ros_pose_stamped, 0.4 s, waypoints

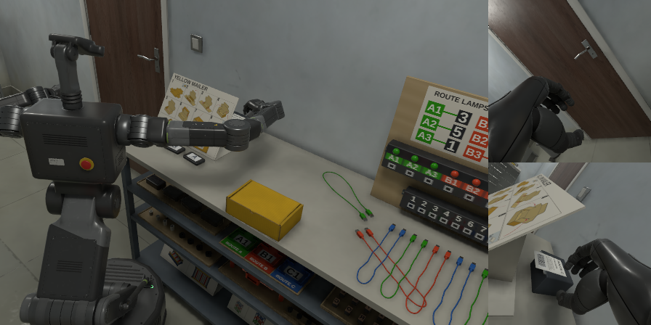R 464 -599 1011, 45 23 -86, 74 44 51, 36, tips 15 21 124, 21 73 126, 4 73 126, -13 73 122, -27 75 109. L 518 240 1002, 56 -12 -82, -80 17 -57, 42, tips 15 -19 124, 21 -75 125, 4 -75 125, -12 -76 122, -28 -78 109. Base. Camera -1155 -569 1805, 84 -1 -54, 3 -100 7
right_pose: {position: {x: 0.4635, y: -0.5990, z: 1.0113}, orientation: {x: 0.482, y: 0.836, z: 0.221, w: 0.141}}
right_gripper: {position: 0.0364}
right_thumb: {thumb_x: 0.0151, thumb_y: 0.0215, thumb_z: 0.1239}
right_index: {index_x: 0.0211, index_y: 0.0729, index_z: 0.1255}
right_middle: {middle_x: 0.0039, middle_y: 0.0729, middle_z: 0.1257}
right_ring: {ring_x: -0.0127, ring_y: 0.0729, ring_z: 0.1218}
right_little: {little_x: -0.0274, little_y: 0.0751, little_z: 0.1091}
left_pose: {position: {x: 0.5176, y: 0.2400, z: 1.0018}, orientation: {x: -0.603, y: 0.740, z: -0.232, w: 0.188}}
left_gripper: {position: 0.0419}
left_thumb: {thumb_x: 0.0152, thumb_y: -0.0186, thumb_z: 0.1239}
left_index: {index_x: 0.0210, index_y: -0.0755, index_z: 0.1252}
left_middle: {middle_x: 0.0037, middle_y: -0.0754, middle_z: 0.1251}
left_ring: {ring_x: -0.0122, ring_y: -0.0762, ring_z: 0.1218}
left_little: {little_x: -0.0276, little_y: -0.0777, little_z: 0.1089}
base: {forward: 0.0000, left: 0.0000, turn_left: 0.000}

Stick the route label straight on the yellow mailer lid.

right_pose: {position: {x: 0.4982, y: -0.5651, z: 1.0064}, orientation: {x: 0.440, y: 0.842, z: 0.266, w: 0.165}}
right_gripper: {position: 0.0367}
right_thumb: {thumb_x: 0.0152, thumb_y: 0.0212, thumb_z: 0.1240}
right_index: {index_x: 0.0210, index_y: 0.0733, index_z: 0.1253}
right_middle: {middle_x: 0.0039, middle_y: 0.0733, middle_z: 0.1252}
right_little: {little_x: -0.0274, little_y: 0.0747, little_z: 0.1091}
left_pose: {position: {x: 0.5180, y: 0.2401, z: 1.0015}, orientation: {x: -0.603, y: 0.740, z: -0.232, w: 0.188}}
left_gripper: {position: 0.0421}
left_thumb: {thumb_x: 0.0153, thumb_y: -0.0182, thumb_z: 0.1239}
left_index: {index_x: 0.0210, index_y: -0.0760, index_z: 0.1255}
left_middle: {middle_x: 0.0037, middle_y: -0.0752, middle_z: 0.1250}
left_ring: {ring_x: -0.0122, ring_y: -0.0766, ring_z: 0.1217}
left_little: {little_x: -0.0272, little_y: -0.0772, little_z: 0.1089}
base: {forward: 0.0000, left: 0.0001, turn_left: 0.000}
